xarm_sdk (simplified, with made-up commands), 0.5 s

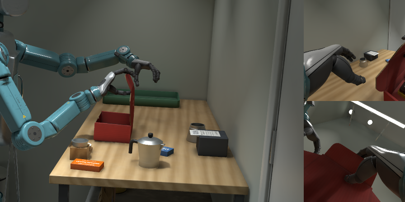R 597 -55 228, 98 12 -16, 15 8 99, 59, tips 16 11 125, 21 88 125, 4 84 126. L 701 133 211, 0 -67 -74, -85 40 -35, 70, tips 15 -4 124, 21 -90 125, 4 -89 125. Base. Camera 297 -1983 548, 20 96 -19, 98 -19 6
right.set_servo_cartesian([597.3, -55.4, 228.2, 99.1, 3.4, 97.7])
right.set_gripper_position(526)
right.move_thumb(15.9, 11.3, 124.5)
right.move_index(20.9, 87.9, 124.8)
right.move_middle(4.2, 83.5, 125.7)
left.set_servo_cartesian([700.7, 132.6, 210.6, -154.6, -34.5, -130.4])
left.set_gripper_position(622)
left.move_thumb(15.3, -4.3, 124.4)
left.move_index(21.0, -89.6, 125.5)
left.move_middle(4.2, -89.4, 125.3)
base.move(0.0, 0.0, 0.0)

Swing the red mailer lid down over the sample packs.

right.set_servo_cartesian([564.9, -48.4, 191.2, 102.0, 2.9, 98.0])
right.set_gripper_position(491)
right.move_thumb(15.0, 9.8, 123.9)
right.move_index(20.9, 76.4, 125.4)
right.move_middle(4.2, 83.1, 125.7)
left.set_servo_cartesian([701.7, 132.7, 210.0, -154.6, -34.5, -130.4])
left.set_gripper_position(625)
left.move_thumb(15.4, -3.9, 124.4)
left.move_index(21.1, -89.0, 125.5)
left.move_middle(4.2, -89.2, 125.3)
base.move(0.2, 0.1, 0.0)
